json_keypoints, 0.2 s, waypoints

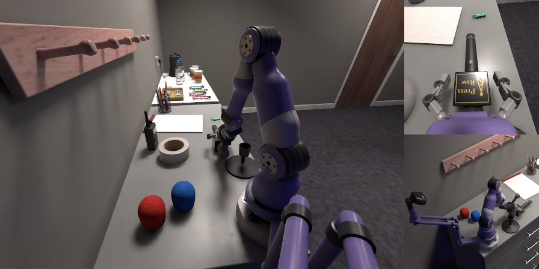R 227 -275 45, 42 -68 -60, -85 -53 0, 82. Camera 37 318 430, 36 -78 -52, -91 -42 0
{"arm": {"points": [176.1, -193.5, 117.0, 270.2, -247.7, 44.8, 183.7, -301.6, 44.5]}}

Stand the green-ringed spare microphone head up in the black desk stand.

{"arm": {"points": [175.6, -192.7, 113.9, 252.5, -257.4, 41.4, 200.0, -290.1, 41.2]}}
